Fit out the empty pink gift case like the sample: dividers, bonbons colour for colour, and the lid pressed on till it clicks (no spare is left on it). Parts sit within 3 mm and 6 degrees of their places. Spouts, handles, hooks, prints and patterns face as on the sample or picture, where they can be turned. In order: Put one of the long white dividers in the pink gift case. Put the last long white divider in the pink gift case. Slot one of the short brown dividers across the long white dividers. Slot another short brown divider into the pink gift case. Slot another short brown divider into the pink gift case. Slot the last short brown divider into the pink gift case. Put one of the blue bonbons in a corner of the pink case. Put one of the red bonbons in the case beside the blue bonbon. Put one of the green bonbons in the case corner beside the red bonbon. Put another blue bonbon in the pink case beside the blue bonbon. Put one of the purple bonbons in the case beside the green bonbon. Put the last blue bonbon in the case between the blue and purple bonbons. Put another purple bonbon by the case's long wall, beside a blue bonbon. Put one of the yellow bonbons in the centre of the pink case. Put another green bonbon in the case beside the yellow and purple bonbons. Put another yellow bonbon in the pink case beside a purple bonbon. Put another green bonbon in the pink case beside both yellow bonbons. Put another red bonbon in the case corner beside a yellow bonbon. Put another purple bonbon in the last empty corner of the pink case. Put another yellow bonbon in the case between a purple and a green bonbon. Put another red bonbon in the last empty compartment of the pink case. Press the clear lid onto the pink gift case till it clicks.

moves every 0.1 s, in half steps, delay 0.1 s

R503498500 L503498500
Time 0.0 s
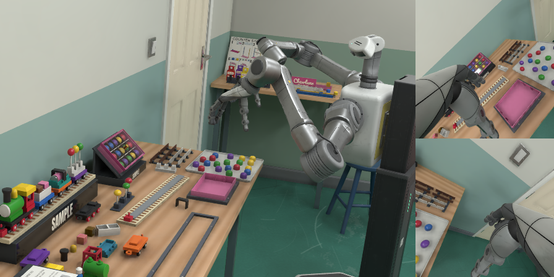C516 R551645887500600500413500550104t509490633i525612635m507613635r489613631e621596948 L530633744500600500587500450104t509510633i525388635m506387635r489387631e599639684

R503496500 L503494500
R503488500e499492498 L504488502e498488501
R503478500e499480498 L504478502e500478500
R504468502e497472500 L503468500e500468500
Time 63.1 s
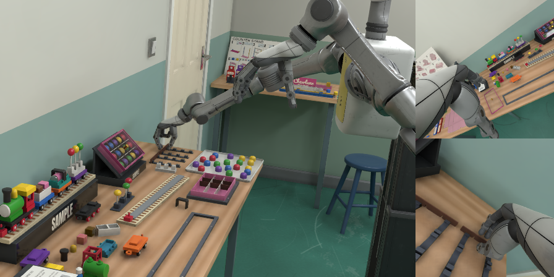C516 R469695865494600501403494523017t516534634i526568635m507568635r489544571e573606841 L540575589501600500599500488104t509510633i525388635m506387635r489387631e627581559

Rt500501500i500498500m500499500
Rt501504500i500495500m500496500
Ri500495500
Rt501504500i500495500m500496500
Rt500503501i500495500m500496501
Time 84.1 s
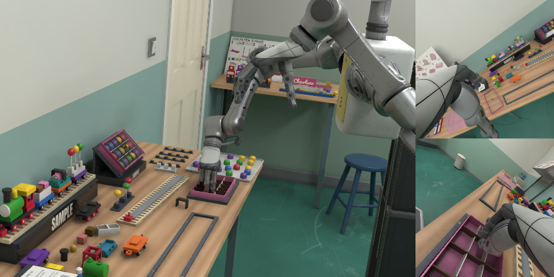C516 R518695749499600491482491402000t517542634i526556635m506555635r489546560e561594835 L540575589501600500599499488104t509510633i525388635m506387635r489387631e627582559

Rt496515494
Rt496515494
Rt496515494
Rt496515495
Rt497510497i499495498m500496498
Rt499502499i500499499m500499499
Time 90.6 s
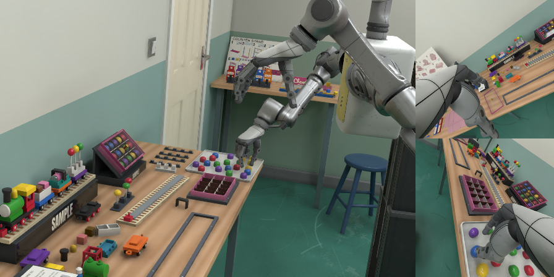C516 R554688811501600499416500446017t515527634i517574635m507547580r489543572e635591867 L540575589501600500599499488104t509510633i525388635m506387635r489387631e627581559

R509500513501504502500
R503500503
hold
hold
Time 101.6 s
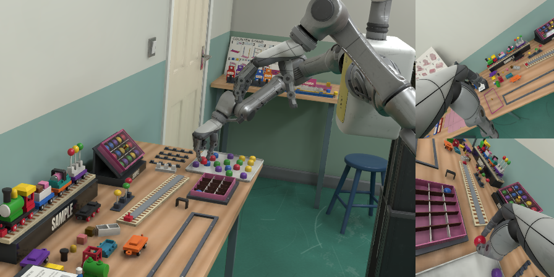C516 R511682794500600500415500447008t516533634i517568636m507547571r489544563e599604857 L540575589501600500599499488104t509510633i525388635m506387635r489387631e627582559

R511500396t501508498m500501498r500501499
R511498396
R513498395
R513498395
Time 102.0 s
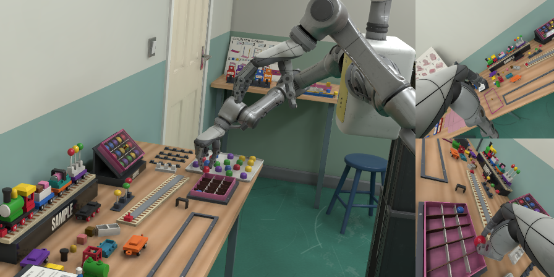C516 R513682770500600500415500447009t516533634i517568636m507548569r489545562e594617848 L540575589501600500599499488104t509510633i525388635m506387635r489387631e627582559

R513500397e462548446
R512502400
R510512413
R508524433
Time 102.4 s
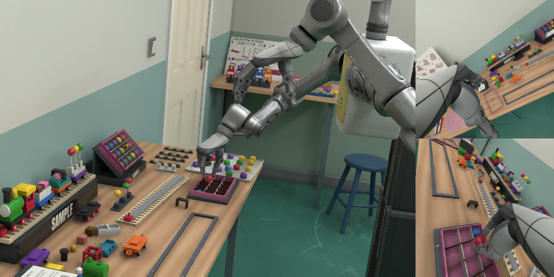C516 R516684749500600500415500447009t516533634i517568636m507548569r489545562e587628835 L540575588501600500599499488104t509510633i525388635m506387635r489387631e627582559

R507532462
R505532488
R503520500
hold
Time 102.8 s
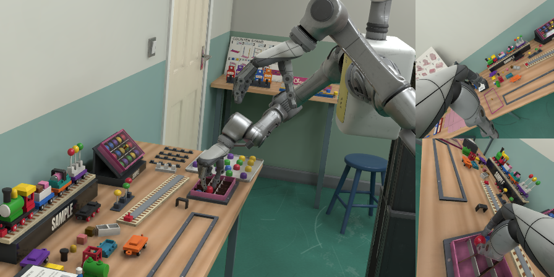C516 R517690743500600500415500447009t516533634i517568636m507548569r489545562e587633830 L540575589501600500599500488104t509510633i525388635m506387635r489387631e627582559

hold
hold
hold
hold
R503498503
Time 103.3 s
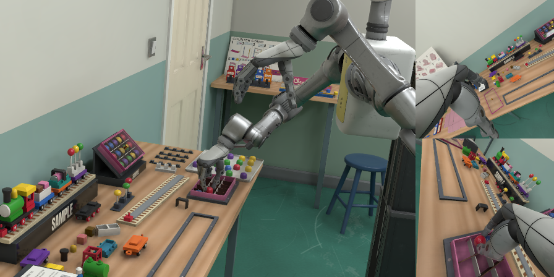C516 R517690743500600500415500447009t516533634i517568636m507548569r489545562e587633830 L540575589501600500599499488104t509510633i525388635m506387635r489387631e627582559

hold
hold
hold
R501502502
R500506500t501506499i501494499
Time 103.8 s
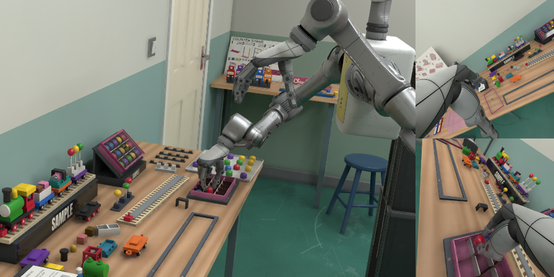C516 R517690744500600500415500447009t516533634i517568636m507548569r489545562e587633830 L540575589501600500599500488104t509510633i525388635m506387635r489387631e627582559

Rt500502500i500498500
R501500502t500499500i500500499
Ri500501500
Ri500501500
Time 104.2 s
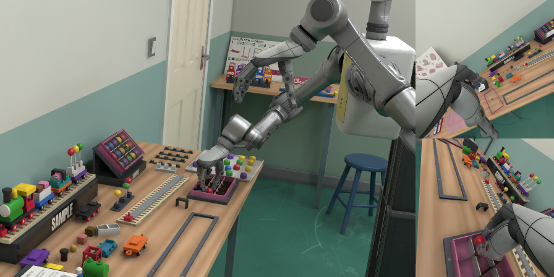C516 R516691744500600500415500447011t515531634i517568636m507548569r489545562e588634830 L540575589501600500599500488104t509510633i525388635m506387635r489387631e627582559

Rt500499500i500502500
Rt500498500i500503500
Ri500504500
Ri499504500
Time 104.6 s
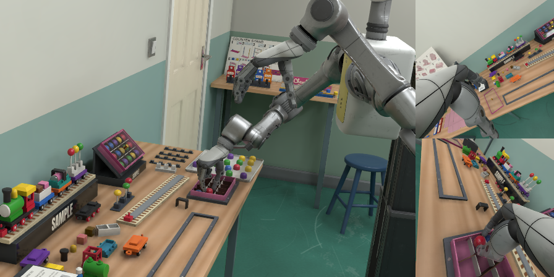C516 R516691744500600500415500447013t515529634i517569635m507548569r489545562e588634830 L540575589501600500599500488104t509510633i525388635m506387635r489387631e627582559

Rt500501499
R501496502t500500499i499505501
R501482502t500498500i500508501m500499503r500499503
R504470507i500508500m500499505r500499506
R513470531t500498501i500503500m500500507r500499506
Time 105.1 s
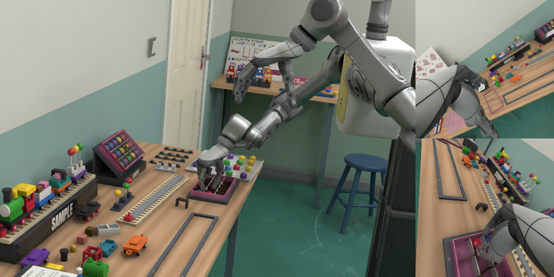C516 R516688744500600500415500447017t515528634i516576636m507547571r489545564e587632831 L540575589501600500599499488104t509510633i525388635m506387635r489387631e627582559

R521478556i500498499m500500507r500499505
R529492578t500499500i500497500m500500505r500499503e539462559
R532502591r500500502
R533504595m500500502
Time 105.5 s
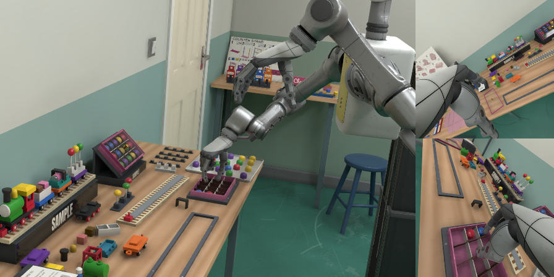C516 R521685757500600500415500447018t515527634i516576635m507547579r489543570e596625844 L540575589501600500599500488104t509510633i525388635m506387635r489387631e627582559

R532506593r500500501
R534506592
R535506594
R533506595
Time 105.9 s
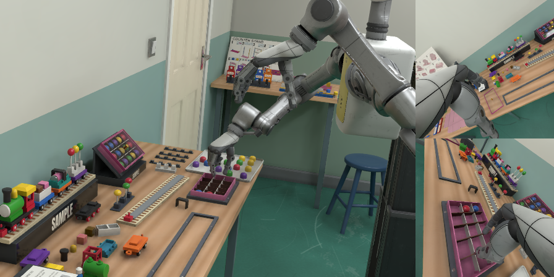C516 R527686777500600500415500447018t515527634i516576636m507547580r489543571e609615855 L540575589501600500599500488104t509510633i525388635m506387635r489387631e627582559

R533506595
R532504591
R530504582e536444527
R522504560e523458517
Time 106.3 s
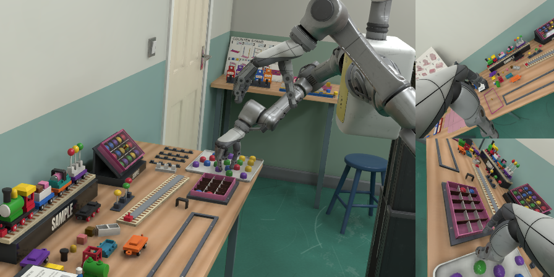C516 R534688798500600500415500447018t515527634i516576636m507547580r489543571e619602863 L541575589500600500599500488104t509510633i525388635m506387635r489387631e627582559

R515502540e513474510
R508502519e504488505
R502500506
hold
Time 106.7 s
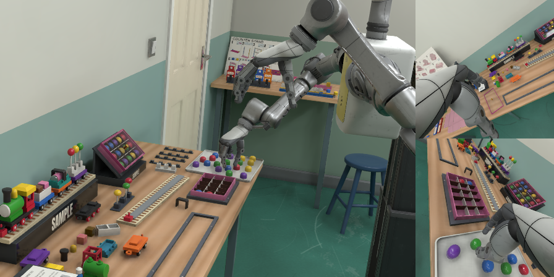C516 R536688805500600500415500447018t515527634i516576636m507547580r489543571e621599865 L540575589501600500599499488104t509510633i525388635m506387635r489387631e627582559

R503498500
hold
hold
R502512499
R502526499
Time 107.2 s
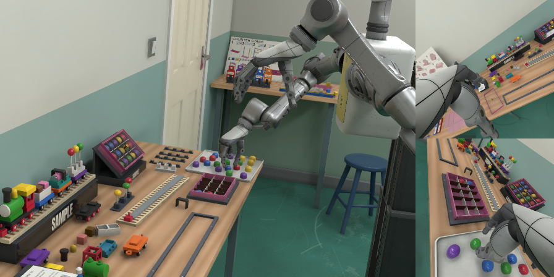C516 R536688805500600500415500447018t515527634i516576636m507547580r489543571e621599864 L540575589500600500599500488104t509510633i525388635m506387635r489387631e627582559

R502528499
R503524500
R503514500
hold
